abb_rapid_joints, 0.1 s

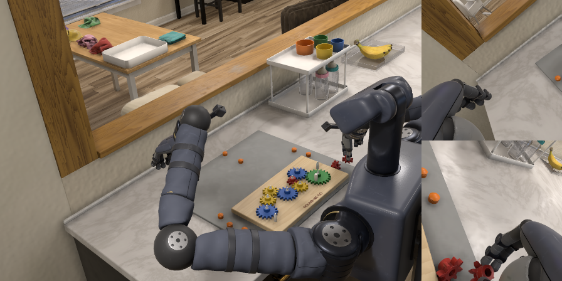R joints 76 106 -89 140 -134 83 -80, 329 -475 63, 0 0 -100, 51 -86 0, 13, tips 16 31 124, 23 58 125, 6 59 126, -10 41 57, -21 40 52. L joints 103 43 -68 104 77 -95 51, 540 159 320, 0 0 -100, -99 13 0, 96, tips 15 12 123, 21 -106 124, 4 -106 125, -13 -107 122, -28 -104 102. Torso joints 723. Base. Camera -274 998 1109, 55 -66 -52, -80 -59 -10
T_ROB_R: MoveAbsJ [76.2,106.0,-89.4,139.6,-134.5,83.2,-80.5], vmax, fine, tool0;
T_ROB_R: g_MoveTo 12.9;
T_ROB_R: Set_thumb [15.7,30.6,123.9];
T_ROB_R: Set_index [23.2,58.3,125.1];
T_ROB_R: Set_middle [5.9,58.8,125.7];
T_ROB_R: Set_ring [-9.7,40.7,57.3];
T_ROB_R: Set_little [-21.5,40.4,52.4];
T_ROB_L: MoveAbsJ [103.1,42.6,-67.9,104.1,76.9,-95.2,51.0], vmax, fine, tool0;
T_ROB_L: g_MoveTo 96.0;
T_ROB_L: Set_thumb [15.1,12.0,123.1];
T_ROB_L: Set_index [21.1,-105.7,124.2];
T_ROB_L: Set_middle [4.0,-106.2,125.3];
T_ROB_L: Set_ring [-12.5,-106.9,121.5];
T_ROB_L: Set_little [-28.1,-104.4,102.2];
Set_torso [723.2];
Set_base [0.0,0.0,0.0];

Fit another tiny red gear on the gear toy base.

T_ROB_R: MoveAbsJ [79.6,104.5,-83.9,139.8,-128.1,89.0,-83.7], vmax, fine, tool0;
T_ROB_R: g_MoveTo 0.0;
T_ROB_R: Set_thumb [16.3,39.8,121.8];
T_ROB_R: Set_index [22.7,54.2,123.8];
T_ROB_R: Set_middle [6.4,53.1,122.6];
T_ROB_R: Set_ring [-9.7,41.2,56.8];
T_ROB_R: Set_little [-21.1,40.3,52.5];
T_ROB_L: MoveAbsJ [103.1,42.5,-67.9,103.8,76.9,-95.2,50.9], vmax, fine, tool0;
Set_torso [722.2];
Set_base [-0.1,0.0,0.0];
